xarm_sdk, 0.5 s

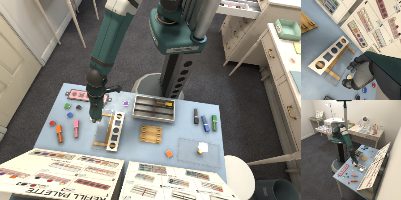R 487 426 883, -1 -34 -94, 42 86 -31, 33, tips 15 23 125, 21 70 126, 4 71 125. Base. Camera 376 765 1599, -18 -44 -88, -97 22 9
arm.set_servo_cartesian([486.7, 426.4, 883.3, -161.8, 7.8, 156.6])
arm.set_gripper_position(289)
arm.move_thumb(15.3, 22.8, 124.6)
arm.move_index(21.4, 70.3, 125.6)
arm.move_middle(4.3, 70.5, 125.4)
base.move(0.0, 0.0, 0.0)

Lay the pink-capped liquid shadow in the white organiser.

arm.set_servo_cartesian([526.1, 428.9, 884.9, -169.8, 2.4, 136.6])
arm.set_gripper_position(293)
arm.move_thumb(15.5, 22.3, 124.5)
arm.move_index(21.4, 70.4, 125.5)
arm.move_middle(4.3, 70.4, 125.4)
